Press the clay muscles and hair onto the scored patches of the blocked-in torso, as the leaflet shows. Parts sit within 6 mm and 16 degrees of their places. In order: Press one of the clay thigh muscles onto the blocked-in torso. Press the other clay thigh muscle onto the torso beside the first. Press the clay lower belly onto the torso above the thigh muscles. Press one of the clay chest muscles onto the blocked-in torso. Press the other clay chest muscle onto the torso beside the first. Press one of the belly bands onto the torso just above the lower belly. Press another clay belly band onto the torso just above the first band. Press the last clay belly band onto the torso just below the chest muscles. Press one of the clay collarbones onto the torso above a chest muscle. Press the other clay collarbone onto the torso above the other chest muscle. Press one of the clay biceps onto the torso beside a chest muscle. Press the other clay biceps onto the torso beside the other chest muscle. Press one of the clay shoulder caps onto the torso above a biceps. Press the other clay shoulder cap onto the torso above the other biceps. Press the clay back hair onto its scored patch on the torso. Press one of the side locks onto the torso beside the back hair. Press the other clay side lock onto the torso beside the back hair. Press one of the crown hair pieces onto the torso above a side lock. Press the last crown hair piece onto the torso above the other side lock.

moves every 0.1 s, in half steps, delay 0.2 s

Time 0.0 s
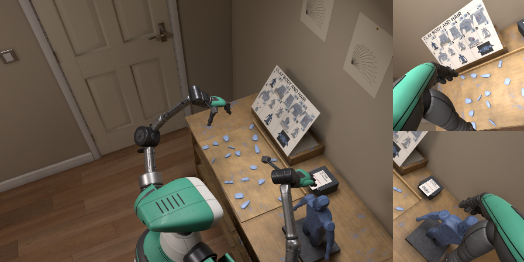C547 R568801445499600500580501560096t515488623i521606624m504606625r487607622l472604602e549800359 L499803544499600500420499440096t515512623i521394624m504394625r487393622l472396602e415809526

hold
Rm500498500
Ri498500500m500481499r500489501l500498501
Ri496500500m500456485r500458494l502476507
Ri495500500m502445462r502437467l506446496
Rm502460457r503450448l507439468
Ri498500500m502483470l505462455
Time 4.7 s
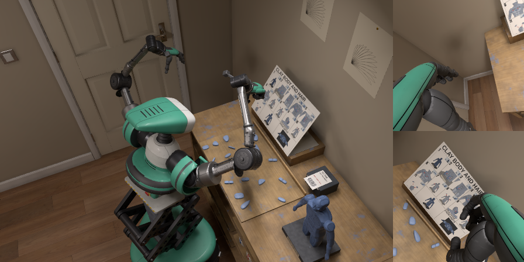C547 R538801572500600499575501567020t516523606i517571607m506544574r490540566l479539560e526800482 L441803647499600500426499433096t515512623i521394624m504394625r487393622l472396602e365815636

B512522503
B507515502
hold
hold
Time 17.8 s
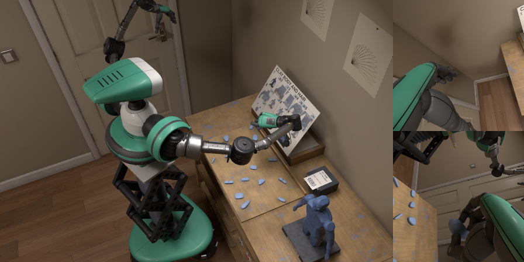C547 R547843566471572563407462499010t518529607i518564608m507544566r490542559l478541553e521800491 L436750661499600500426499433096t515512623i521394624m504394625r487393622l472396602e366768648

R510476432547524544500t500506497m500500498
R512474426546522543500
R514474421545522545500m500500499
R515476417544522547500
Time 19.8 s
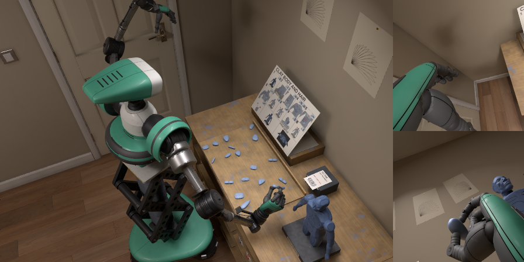C547 R560848475550465579541429443010t519529607i518563607m507545563r490543557l478541551e484816439 L436750660499600500426499433096t515512623i521394624m504394625r487393622l472396602e366768648

R518574407513526560500e501466484
R521576408513528560500e511464491
R527576412514532558500t499506497
R530574415514534557500
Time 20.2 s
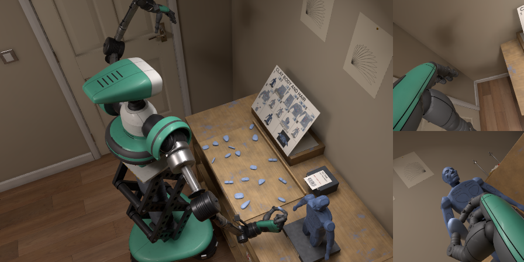C547 R564863454573485567555455430010t519529607i518563607m507545563r490543557l478541551e482810435 L436750660499600500426499433096t515512623i521394624m504394625r487393622l472396602e366768648

R533566426516534551500
R535556440516532544500
R544544457514528536500
R554536473512524529500
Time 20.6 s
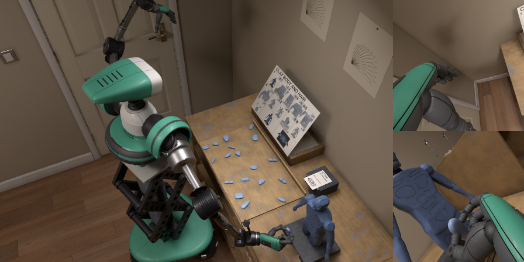C547 R571878436587511549550483415010t518529607i518564608m507545563r490543557l478541551e484805434 L436750660499600500426499433096t515512623i521394624m504394625r487393622l472396602e366768648

R557524490507514517500
R551514503502506509500
R531508507
hold
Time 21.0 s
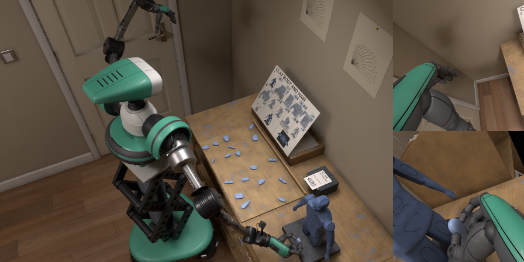C547 R581886429590524536538499407010t518529607i518564608m507545563r490543557l478541551e485807436 L436750660499600500426499433096t515512623i521394624m504394625r487393622l472396602e366768648

Rt500504498i501494498r500500499
Rt500502499i501496499
R502498501i500497499m500500502r500500501l501500501
R513500500m500499503r500499502
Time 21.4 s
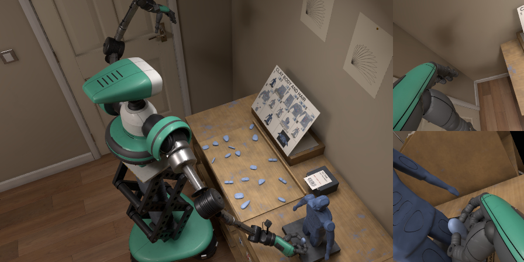C547 R585887430590526536537499407010t518529607i518564608m507545563r490543556l478541551e485810437 L436750660499600500426499433096t515512623i521394624m504394625r487393622l472396602e366768648

R523500499r500499502l501499502
R530502499499502502500r500499502
R530502499
R527500502
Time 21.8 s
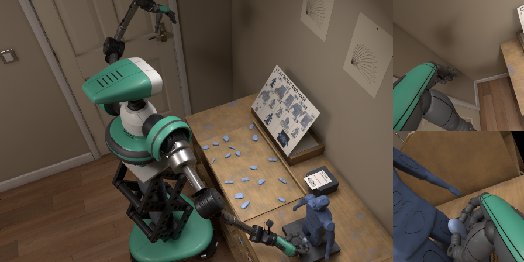C547 R587888430590526536537499407010t518529607i518564608m507544565r490542558l479541552e486812438 L436750660499600500426499433096t515512623i521394624m504394625r487393622l472396602e366768648

R523500507
R522498509
R519500508
R511500503
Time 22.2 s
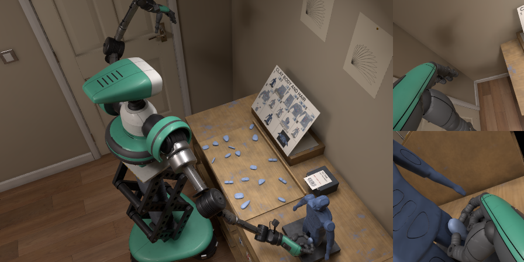C547 R593888431590526535536499407010t518529607i518564608m507544566r490541559l479540553e487815441 L436750660499600500426499433096t515512623i521394624m504394625r487393622l472396602e366768648

Rm500500501
Ri501496499
Rt500503499i501495499m500500499r500501499l500501499
Ri501496499
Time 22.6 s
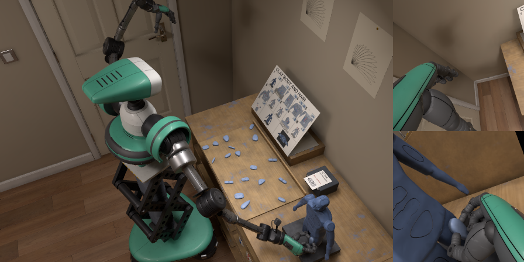C547 R595888432590526535536499407010t518529606i518564607m507544566r490541559l479540553e487817442 L435750660499600500426499433096t515512623i521394624m504394625r487393622l472396602e366768648

R504498501t500501500i500499500m500500499r500500499l501500500
R502498501t500499500i500501500m500500501r500499501l500499501
Rt500498500
Rt500497500i500502500
Rt499497500i499503500
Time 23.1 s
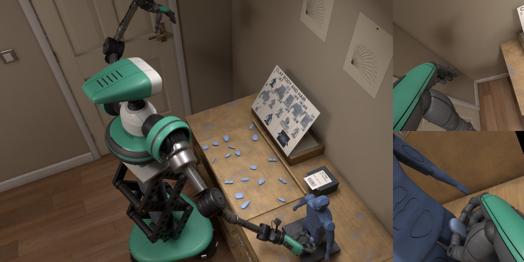C547 R595888432590526535536499407011t518529606i518565607m507544566r490541559l478540553e487817442 L436750660499600500426499433096t515512623i521394624m504394625r487393622l472396602e366768648

Rt499496500i499505500
Rt499496501i499505501
R500500500i499505501
R492500498t500498500
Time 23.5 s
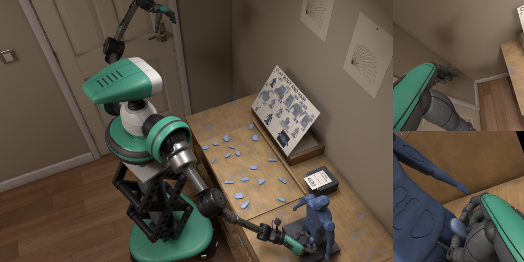C547 R595888432590526535536499407016t517524606i517568607m507544566r490541559l478540554e487817442 L436750660499600500426499432096t515512623i521394624m504394625r487393622l472396602e366768648

R481500492t500498500i500499500
R470500489t501500500i500499500m500500502r500500502l501500501
R464500489502502499500t500501500i500499500m500500505l500500502
R466498496511510499500m500500506
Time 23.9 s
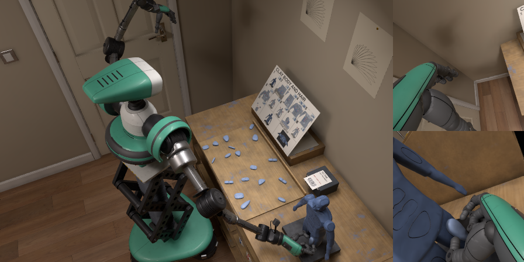C547 R593888431590526535536499407020t517522606i517570607m507544566r490541559l478540554e487816441 L436750660499600500426499433096t515512623i521394624m504394625r487393622l472396602e366768648

R470496503519520499500t499500500i500501500m500500505r500500502l500500502
R472496510527528500500
R473498515535534500500t500499500i500501500m500500502r500500502l500500502
R471496519544540499500r500500502
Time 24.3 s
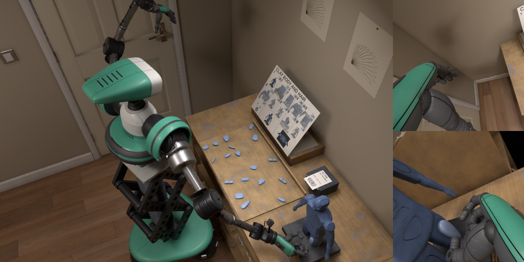C547 R586887430593523528527508404019t517523606i517571608m507544573r490541562l478540556e485811437 L436750660499600500426499433096t515512623i521394624m504394625r487393622l472396602e366768648

R467494519549544498500r500500502l500500502e461512484
R465492519549546496500r500500502e433542486
R464488516549544496500e416564495
R466484515549540496500r500499501l501499501e393598522
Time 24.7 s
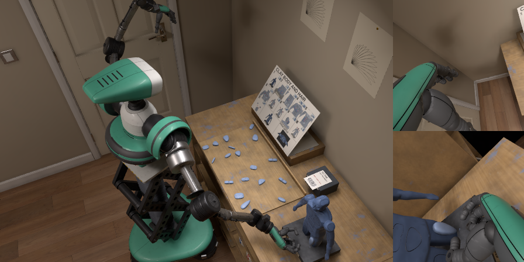C547 R579887432598518506499538407020t517522606i517571608m507544574r490541565l478540558e481810434 L436750660499600500426499433096t515512623i521394624m504394625r487393622l472396602e366768648

R466484510547536495500e377632563
R464486508545534495500e383654617
R463486505543532494500e411648670
R461486505541532496500e452628713
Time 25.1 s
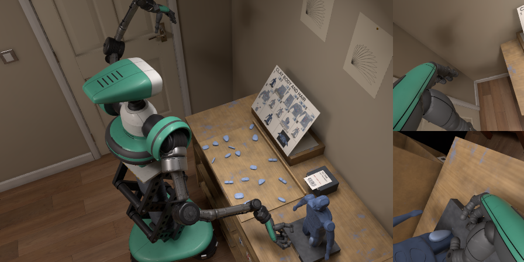C547 R572884434597517484476567430020t517522606i517571608m507544574r490540566l479539559e460829439 L436750660499600500426499433096t515512623i521394624m504394625r487393622l472396602e366768648

R459488504541530496500e499594744
R455490505542528498500e544550747
R448492507545526503500e577506722
R445490510546526508500e592474672
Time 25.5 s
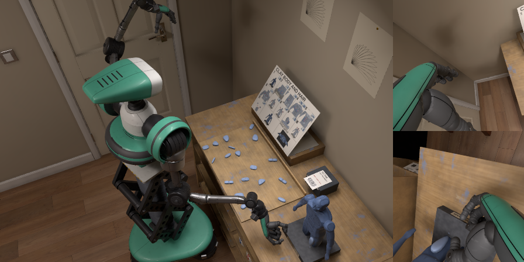C547 R564881435593523470466585460020t517522606i517571608m507544574r490540566l479539559e449855478 L436750660499600500426499432096t515512623i521394624m504394625r487393622l472396602e366768648

R439490515548522514500e584466609
R432486525549518525500e558478543
R426486538549514538500e542488506
R428488553544514549500e539490497
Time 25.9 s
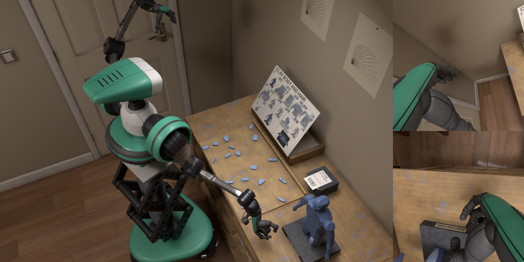C547 R551879437585540466456590495020t517522606i517571608m507544574r490540566l479539559e464853513 L436750661499600500426499433096t515512623i521394624m504394625r487393622l472396602e366768648

R438492567538514553500e537488501
R449494566534518548500e537486509
R459494554529524536500e551472530
R468494536526526525500e570450550
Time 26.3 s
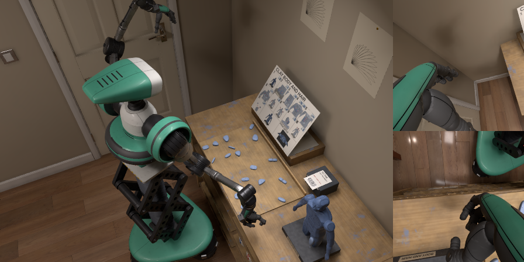C547 R535879449563574476430568525020t517522606i517571608m507544574r490540566l479539559e470851515 L436750660499600500426499433096t515512623i521394624m504394625r487393622l472396602e366768648

R476494524522522517500e572444551
R488496511e546462528
R497498503
hold
